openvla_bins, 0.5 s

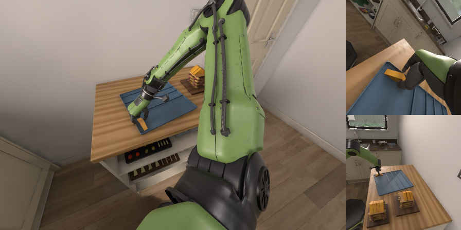R -162 26 578, -8 60 80, -82 41 -39, 19, tips 15 23 124, 15 70 126, 7 43 74, -10 40 66. Base. Head -52 46. Camera 473, 0 -69 -72

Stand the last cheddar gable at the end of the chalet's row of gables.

128 128 128 128 128 128 23 128 133 128 128 122 128 128 128 128 128 128 128 128 128 128 128 128
